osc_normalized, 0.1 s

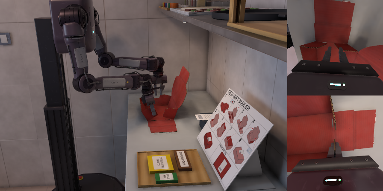R 451 -56 52, 23 1 -97, 2 -100 0, 2. L 501 185 90, 1 0 -100, 100 3 1, 24. Base. Camera 347 -1557 680, 3 94 -33, 100 -4 -3

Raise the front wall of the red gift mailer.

[0.015, 0.002, -0.022, -0.005, 0.099, -0.002, 1.00, 0.000, 0.002, -0.002, 0.000, 0.000, 0.000, 0.55, 0.000, 0.000, 0.000]
